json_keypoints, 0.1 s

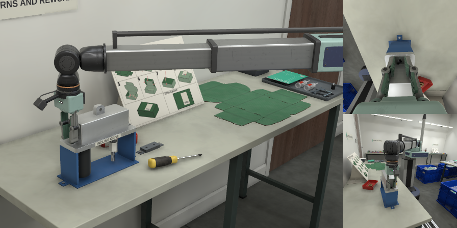R 832 -629 931, -1 0 -100, 0 -100 0, 23. Camera 1678 520 1581, -69 -62 -38, -68 73 5
{"arm": {"points": [832.4, -629.0, 1051.2, 831.7, -607.4, 931.2, 831.7, -650.8, 931.3]}}

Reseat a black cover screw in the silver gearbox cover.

{"arm": {"points": [832.3, -628.9, 1045.1, 831.6, -607.4, 925.1, 831.6, -650.8, 925.1]}}
